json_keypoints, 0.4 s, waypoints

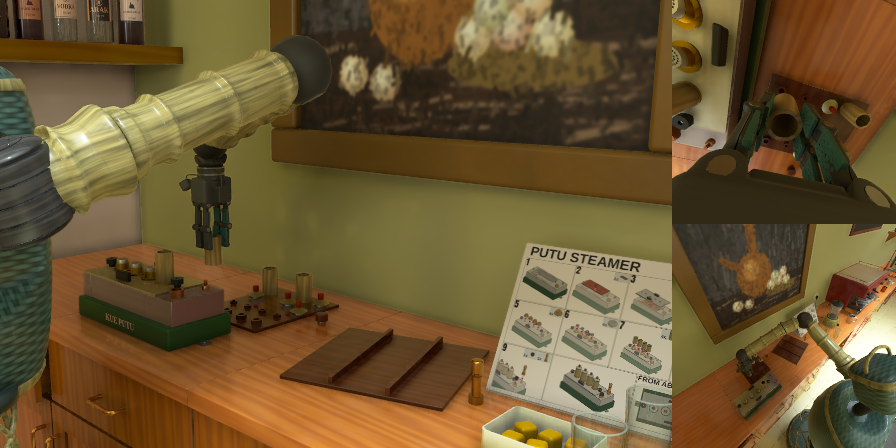R 701 203 175, 0 0 -100, 100 2 0, 36. Base. Camera -324 -1175 536, 71 68 -19, 69 -72 1
{"arm": {"points": [700.4, 202.5, 295.0, 673.1, 202.3, 174.9, 728.8, 203.5, 175.1]}, "base": [0.0, 0.0, 0.000]}

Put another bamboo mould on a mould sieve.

{"arm": {"points": [559.4, 244.9, 355.6, 533.6, 244.8, 235.7, 584.6, 245.9, 235.6]}}
